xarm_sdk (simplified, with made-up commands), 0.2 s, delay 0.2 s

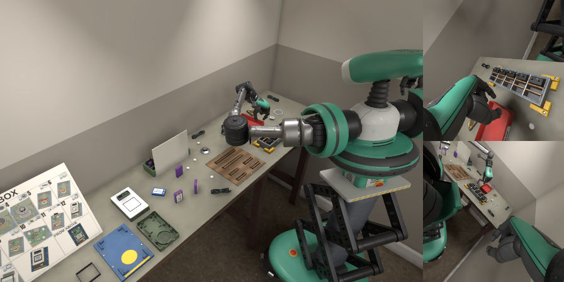R 211 -331 322, 1 0 -100, 71 71 0, 3, tips 15 34 124, 16 60 125, 6 43 74, -10 40 66, -22 39 60. L 492 226 109, 11 -1 -99, 3 100 -1, 14, tips 15 -27 125, 15 -67 126, 7 -44 73, -10 -41 64, -22 -40 58. Base. Camera -658 815 964, 76 -21 -62, -27 -96 0
right.set_servo_cartesian([211.2, -330.8, 321.7, 179.8, 0.4, 135.0])
right.set_gripper_position(29)
right.move_thumb(15.2, 33.6, 124.4)
right.move_index(15.8, 60.4, 125.3)
right.move_middle(6.2, 43.3, 73.8)
right.move_ring(-9.9, 40.0, 65.9)
right.move_little(-21.7, 39.2, 59.9)
left.set_servo_cartesian([492.2, 226.1, 109.4, -179.7, 6.4, 178.4])
left.set_gripper_position(120)
left.move_thumb(14.9, -26.6, 124.7)
left.move_index(15.2, -66.7, 125.5)
left.move_middle(6.6, -43.7, 73.1)
left.move_ring(-10.1, -40.9, 63.7)
left.move_little(-21.8, -39.6, 57.7)
base.move(0.0, 0.0, 0.0)

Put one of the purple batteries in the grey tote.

right.set_servo_cartesian([211.2, -330.6, 321.8, 179.9, 0.4, 135.0])
right.set_gripper_position(28)
right.move_thumb(15.0, 34.2, 124.5)
right.move_index(15.7, 60.4, 125.3)
right.move_middle(6.6, 43.0, 73.7)
right.move_ring(-10.0, 39.9, 66.1)
right.move_little(-21.5, 39.3, 60.0)
left.set_servo_cartesian([505.8, 308.4, 110.4, -180.1, 1.3, 206.4])
left.set_gripper_position(119)
left.move_thumb(14.7, -26.7, 124.7)
left.move_index(15.3, -67.2, 125.3)
left.move_middle(6.6, -43.4, 74.6)
left.move_ring(-10.1, -39.9, 66.0)
left.move_little(-20.8, -39.5, 59.2)
base.move(0.0, -0.1, 0.0)
